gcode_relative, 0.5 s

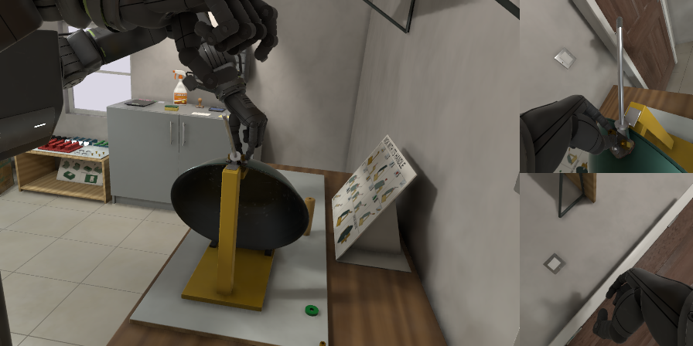R 601 -282 508, 64 0 -77, 77 0 64, 10, tips 14 23 90, 14 56 92, 5 36 62, -9 34 55, -18 33 50. L 534 100 317, 0 0 -100, -89 45 1, 0, tips 12 -30 104, 13 -49 106, 6 -37 58, -8 -35 51, -18 -33 47. Base. Camera 661 -631 538, -12 94 -33, 99 15 8

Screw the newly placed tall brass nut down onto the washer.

T1 G91 G1 X0.2 Y0.3 Z0.0
T2 G91 G1 X-0.6 Y0.3 Z0.7 A-0.1 B-0.2 C-23.7 S0.0
